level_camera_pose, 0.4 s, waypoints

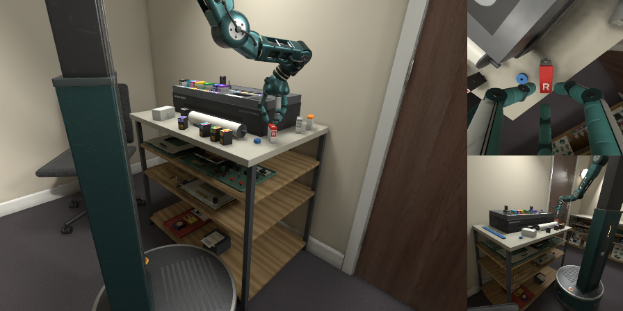R 158 230 925, 0 100 0, 90 0 -44, 35, tips 0 -26 153, 22 13 153, -22 13 153. Base. Camera 1107, 1 38 92, 100 -2 0
R539557481500600500590500456035t500500500i500500500m500500500 B500500500

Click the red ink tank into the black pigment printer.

R540566482500600500590500456035
